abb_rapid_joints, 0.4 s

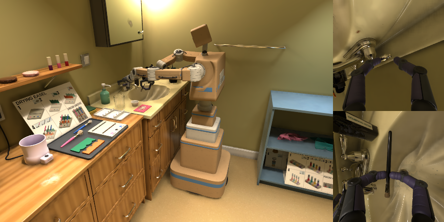R joints 101 -3 -118 66 -51 -25 -36, 624 -65 2, 71 2 -70, -67 -27 -69, 3, tips 0 -10 130, 0 10 130. L joints 90 10 -94 45 -26 -12 -14, 742 110 77, 81 -30 -51, 50 80 32, 29, tips 0 20 146, 0 -25 147. Torso joints 380. Base. Camera -332 1688 640, 34 -85 -41, -93 -37 -1
T_ROB_R: MoveAbsJ [101.3,-3.3,-117.7,66.0,-50.7,-24.7,-35.9], vmax, fine, tool0;
T_ROB_R: g_MoveTo 3.3;
T_ROB_R: Set_thumb [0.0,-10.3,130.1];
T_ROB_R: Set_index [0.0,9.7,130.0];
T_ROB_L: MoveAbsJ [90.4,10.1,-94.0,44.9,-26.4,-12.1,-13.7], vmax, fine, tool0;
T_ROB_L: g_MoveTo 28.8;
T_ROB_L: Set_thumb [0.0,20.0,145.8];
T_ROB_L: Set_index [0.0,-25.4,147.3];
Set_torso [379.8];
Set_base [0.0,0.0,0.0];

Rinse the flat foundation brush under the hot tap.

T_ROB_R: MoveAbsJ [101.0,-3.8,-117.8,64.8,-50.4,-24.2,-36.5], vmax, fine, tool0;
T_ROB_R: g_MoveTo 0.0;
T_ROB_R: Set_thumb [0.0,-3.1,125.2];
T_ROB_R: Set_index [0.0,-3.2,121.1];
T_ROB_L: MoveAbsJ [89.9,8.2,-94.4,41.0,-25.2,-12.5,-14.0], vmax, fine, tool0;
T_ROB_L: g_MoveTo 12.5;
T_ROB_L: Set_thumb [0.0,20.5,145.8];
T_ROB_L: Set_index [0.0,3.4,139.8];
Set_base [0.2,-0.2,0.0];
